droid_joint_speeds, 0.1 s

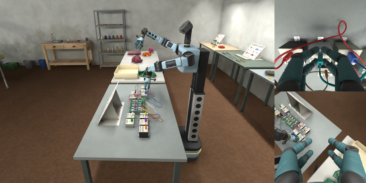R joints 101 63 -70 74 -75 90 -120, 569 -362 503, 40 40 -82, 71 -71 0, 40, tips 19 -28 131, 19 28 131, -19 28 131, -19 -28 131. L joints 77 -4 -110 70 75 -66 -8, 451 -77 90, 14 0 -99, -2 100 0, 3, tips 19 10 131, 19 -10 131, -19 -11 131, -19 12 131. Torso joints 811. Base. Camera 458 1714 888, 5 -90 -43, -100 -5 -2

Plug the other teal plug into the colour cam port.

[0.00, 0.00, 0.00, 0.00, 0.00, 0.00, 0.00, 0.64, 0.000, 0.000, 0.000, 0.000, 0.000, 0.000, 0.000, 0.000, 0.000, 0.000, 0.000, 0.000, 0.00, 0.01, 0.00, 0.03, -0.01, 0.00, 0.02, 0.97, 0.000, 0.000, 0.000, 0.000, 0.000, 0.000, 0.000, 0.000, 0.000, 0.000, 0.000, 0.000, 0.001, 0.000, 0.000, 0.00]
